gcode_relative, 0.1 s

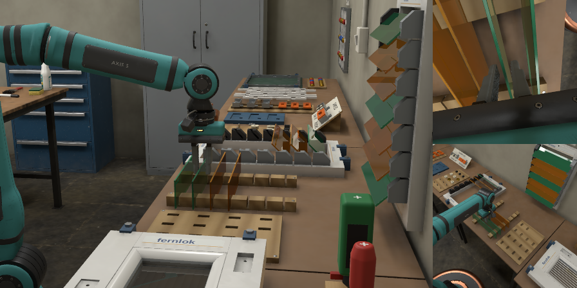R 554 -39 66, 0 0 -100, -95 30 0, 20. Base. Camera 393 -1343 483, 14 96 -26, 99 -15 -1

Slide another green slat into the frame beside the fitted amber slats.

G4 P0
